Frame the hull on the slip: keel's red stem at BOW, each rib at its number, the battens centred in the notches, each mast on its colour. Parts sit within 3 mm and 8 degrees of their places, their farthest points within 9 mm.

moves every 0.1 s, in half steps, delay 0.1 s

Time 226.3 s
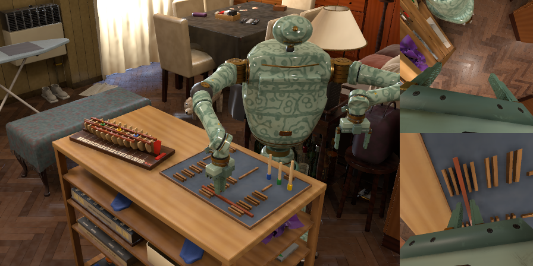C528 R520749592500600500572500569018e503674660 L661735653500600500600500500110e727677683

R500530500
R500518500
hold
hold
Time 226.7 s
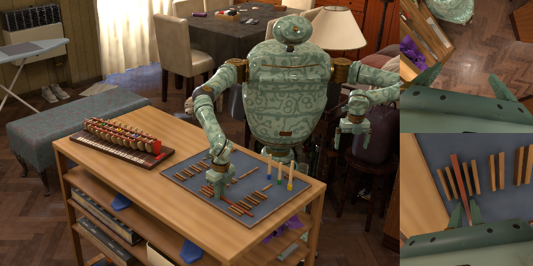C528 R520754592499600500572500569018e505678660 L661735653500600500600500500110e727677683

R498498502500500500482
hold
R500498500
hold
hold
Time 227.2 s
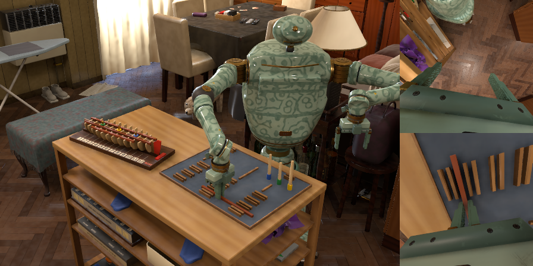C528 R520754592499600500572500569009e505678660 L661735653500600500600500500110e727677683

hold
R500482502
R497464505
R488444512
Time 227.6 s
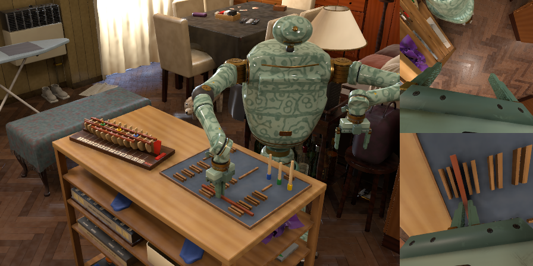C528 R520751592499600500572500569009e504677660 L661736653500600500600500500110e727677683

R476430525
R458436545500498500500
R443452562500496500500
R432468570
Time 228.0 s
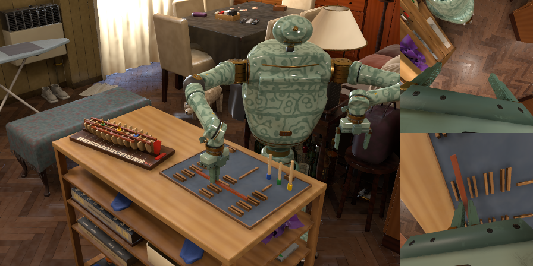C528 R513738599499600499571501570009e495669666 L661736653500600500600500500110e727677683

R429478575502496500500
R427482577502496500500
R427482575502496500500
R425482578502496500500
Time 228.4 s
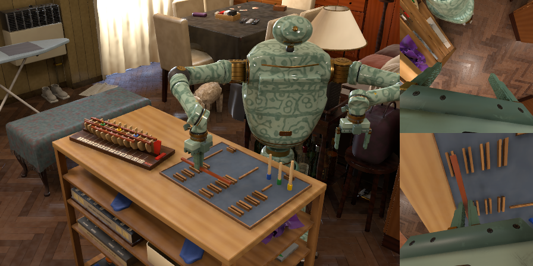C528 R498733615500600499569501572009e480665682 L661736653500600500600500500110e727677683

R427482577502496500500
R427484575502496500500
R427484575502496500500
R429484575500496502500
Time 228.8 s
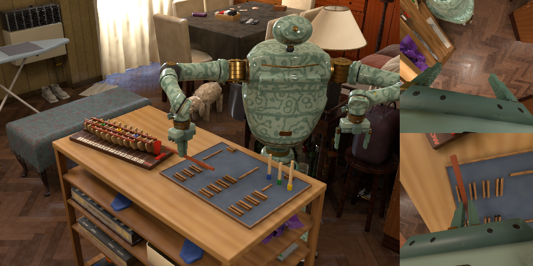C528 R482729632500600500567500574009e469667701 L661735653500600500600500500110e727677683

R427484577500496502500
R427482577502496500500
R425482578502496500500
R427482575502496502500
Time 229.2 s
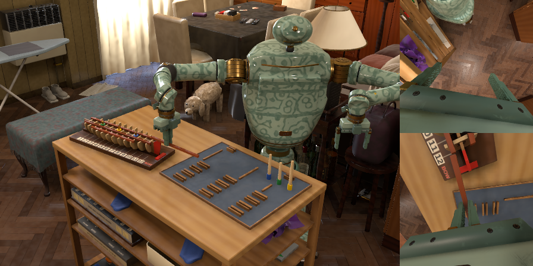C528 R466725648500600499564500576009e464674719 L661735653500600500600500500110e727677683

R427482575502496502500
R427484577502496502500
R427484577502496502500
R425482578
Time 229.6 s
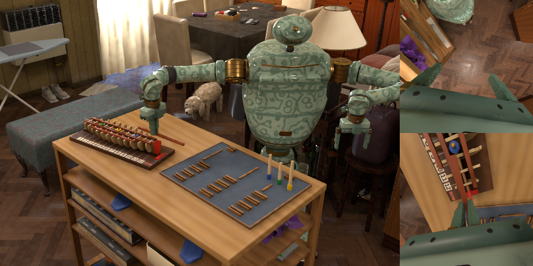C528 R451722665500600499562500578009e464682733 L661735653500600500600500500110e727677683

R425482576502496502500e506492550
R425482576e505476546 Le500500500
R427482577500496502500e508472541
R427482575500496500500e507472537 Le502498500
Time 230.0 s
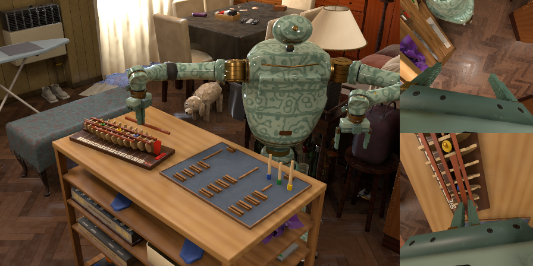C528 R435718682500600500560500580009e465681744 L661736653500600500600500500110e727676683

R427480575500496500500e505470526
R427482575500496502500
R429486575500496502500
R432510572500496502500
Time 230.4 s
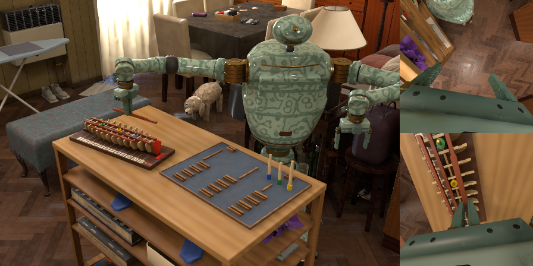C528 R419714698500600499557500582009e467675751 L661735653500600500600500500110e727676683

R439536563500496502500
R459558541
R479572520
R493560507
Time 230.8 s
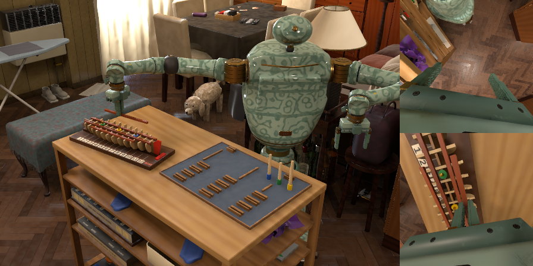C528 R408724709500600500555500583009e467675752 L661735653500600500600500500110e727676683

R498538502e500524500
R500518500e497514496
hold
hold
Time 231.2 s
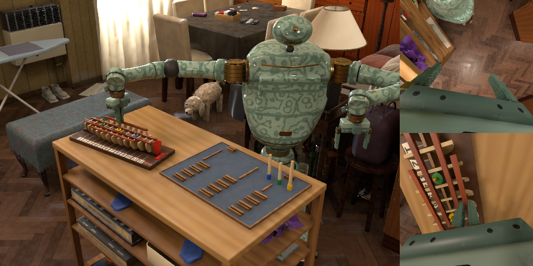C528 R408731710500600500555501583009e467680752 L661735653500600500600500500110e727676683

hold
hold
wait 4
R502508502
R504516501500500498500
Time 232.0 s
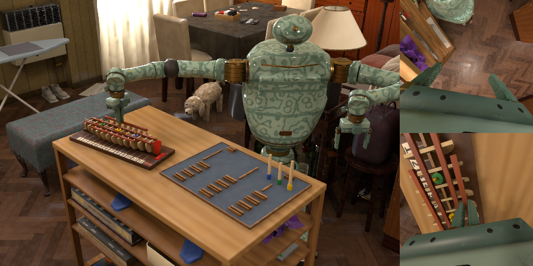C528 R408731710499600500555501583009e467680752 L661735653500600500600500500110e727676683

R502516502
R502512500
hold
hold
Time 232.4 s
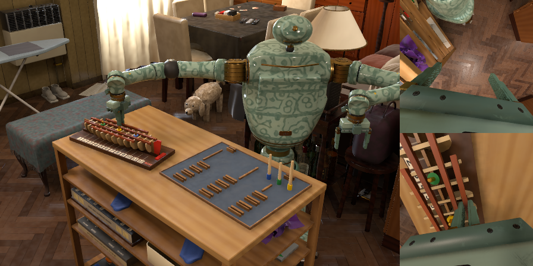C528 R408735710500600500556500583009e467681752 L661735653500600500600500500110e727676683

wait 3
R500500500
R500502500500500500510
R500502500500500500506
hold
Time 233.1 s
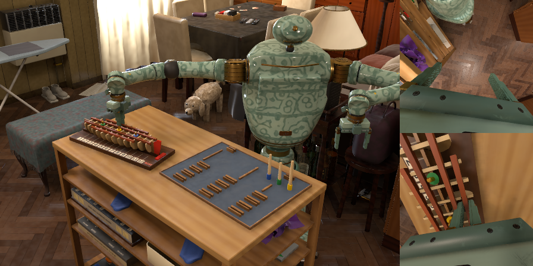C528 R408735710500600499555500583019e467681752 L661735653500600500600500500110e727676683

hold
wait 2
R504482499500498500500
R509468496500494500500
R524468489500482498500
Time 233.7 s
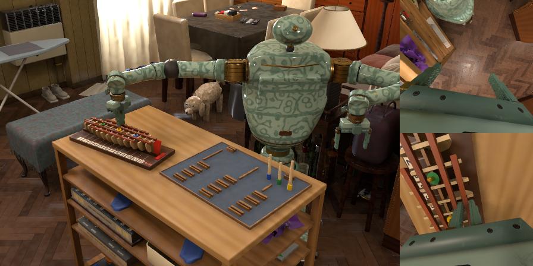C528 R408734709500600499555500584015e467680752 L661735653500600500600500500110e727676683

R541478480499470496500
R548488476499464494500
R550494474497464494500e505502513
R550496474497464494500e504508509
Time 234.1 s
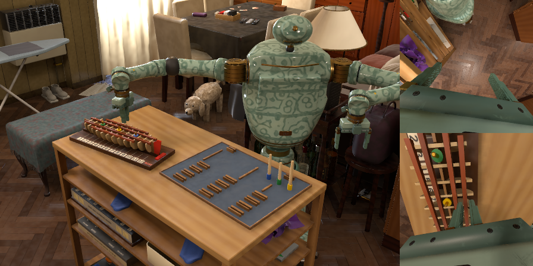C528 R416728706503600499537500593015e468678755 L661735653500600500600500500110e727676683

R550496474497464494503
R550496474497464494500
R550496476499464494500
R550498476499464494500
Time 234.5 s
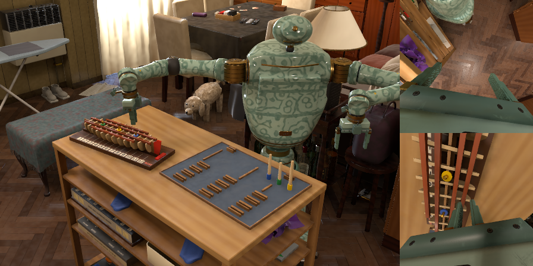C528 R427728700506600498510501599018e469679757 L661735653500600500600500500110e727676683

R552498474497464494500
R550496474497464494500
R550496476497464494500
R550496476499464494500e496500491
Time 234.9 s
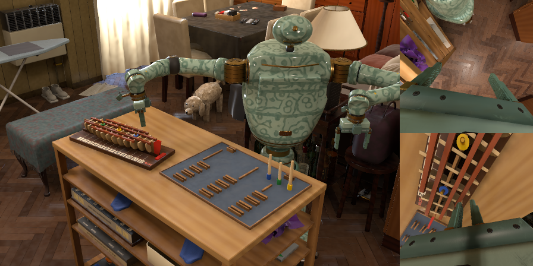C528 R438727694510599500482502598018e469677757 L661735653500600500600500500110e727676683

R550496476499464496500e495506487
R550496474499462496500e495500487
R550496474499462496503
R548496476499464496500
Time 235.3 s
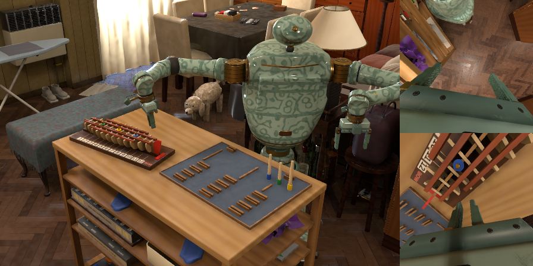C528 R449727688513599502456504590018e468677755 L661736653500600500600500500110e727676683

R549498478501464496500
R550496476501464496500
R548496476501466496500
R550496476501464496500
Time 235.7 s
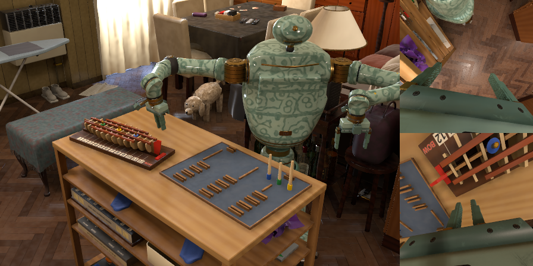C528 R460726683515599507433505574021e466676750 L661735653500600500600500500110e727676683

R550496476501464496500
R548496476501464496500
R548496476502464498500e493504465
R548496476504464497500
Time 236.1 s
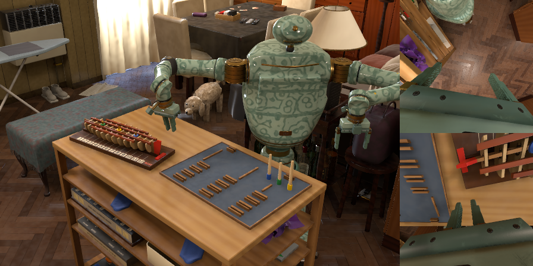C528 R471725677515598512415506552021e465674743 L661735653500600500600500500110e727676683

R546496477504464497500
R546498477504464497500
R546498477504464499503
R548496476504464499500
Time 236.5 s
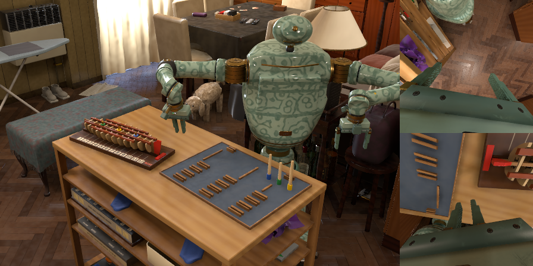C528 R482725672512598519404507527021e464675733 L661735653500600500600500500110e727676683

R548496476504464499500
R546496477504464499500
R546496477504464499500
R546496475504464499500
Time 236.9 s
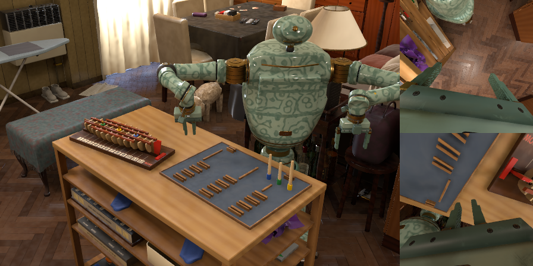C528 R492724667506597524400506499024e464675721 L661735653500600500600500500110e727676683

R546496477504464499500
R546496477504464501500
R546496475504464501500
R546496475504464501500
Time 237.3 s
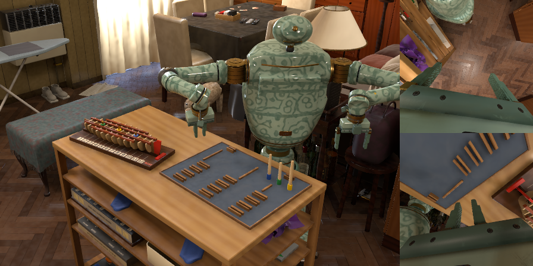C528 R503723661498596528404507471024e466676707 L661735653500600500600500500110e727676683

R544498475502464502503
R544496475502464502500
R546496475502464502500e531484441
R546496475502464502500
